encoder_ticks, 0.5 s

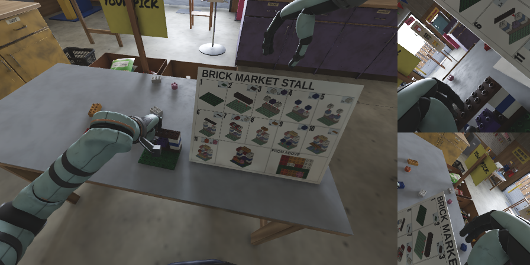R joints 89 68 -27 106 126 -120 73, 522 -198 1121, 0 0 -100, 91 42 -1, 52, tips 13 7 104, 18 71 105, 3 71 105. L joints 51 35 -30 124 61 -112 79, 527 94 874, 17 -5 -99, -95 26 -17, 21, tips 14 -16 90, 13 -62 95, 5 -37 62. Torso joints 163. Base. Camera 202 -7 1271, 64 -6 -77, -7 -100 2
3063,2818,1736,3260,3477,681,2876,52,13,7,104,18,71,105,3,71,105,2625,2448,1707,3459,2744,774,2950,21,14,-16,90,13,-62,95,5,-37,62,163,0,0,2048

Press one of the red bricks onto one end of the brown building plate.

3062,2819,1737,3261,3477,681,2876,52,13,8,104,18,71,105,3,71,105,2646,2448,1716,3463,2783,737,2972,21,14,-16,90,13,-63,92,5,-37,62,163,0,0,2048
